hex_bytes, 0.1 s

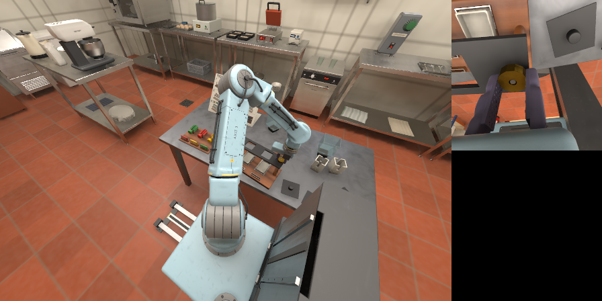R 296 615 456, -1 100 0, 86 1 -51, 29. Base. Camera 778, 0 76 65, 100 0 0

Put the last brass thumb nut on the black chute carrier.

7D2801801807805A7FFF6800800800
